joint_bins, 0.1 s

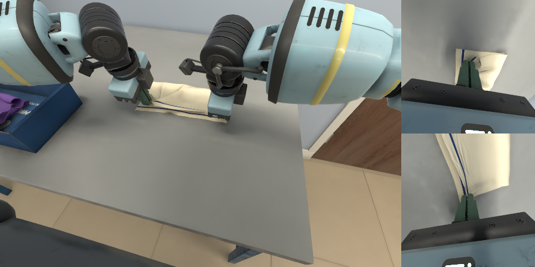R joints 135 4 -99 84 -97 80 -9, 573 45 24, 29 0 -96, 96 0 29, 2. L joints 129 53 -91 108 79 -81 -33, 571 259 23, 28 -1 -96, 96 1 28, 2. Torso joints 256. Base. Head 14 52. Camera 232 18 369, 60 15 -79, 24 -97 0

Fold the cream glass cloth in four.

128 128 128 129 128 128 129 41 128 128 128 129 128 128 129 42 128 128 128 128 128 128
